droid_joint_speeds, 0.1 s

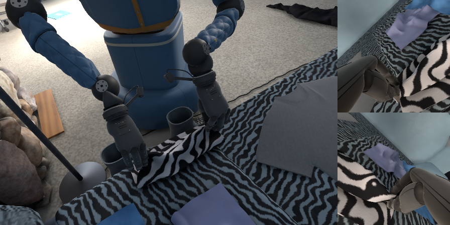R joints 85 -13 -113 47 -164 30 -105, 658 174 346, 19 7 -98, 74 65 19, 1, tips 16 37 125, 24 55 126, 6 53 127, -13 48 121. L joints 12 26 -9 115 -6 -78 61, 509 349 351, -7 -5 -100, -75 -65 9, 0, tips 15 -37 124, 24 -52 125, 6 -52 125, -13 -48 121. Torso joints 16. Camera 923 374 826, -67 -24 -70, -22 97 -12

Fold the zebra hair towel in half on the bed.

[0.00, 0.00, 0.00, 0.00, 0.00, 0.00, 0.00, 1.00, -0.019, -0.161, 0.074, 0.010, 0.125, 0.045, 0.000, 0.105, 0.025, -0.003, 0.070, 0.005, 0.00, 0.00, 0.00, 0.00, 0.00, 0.00, 0.00, 1.00, -0.018, 0.152, 0.072, 0.010, -0.139, 0.055, 0.000, -0.097, 0.028, -0.003, -0.050, 0.005, 0.000]
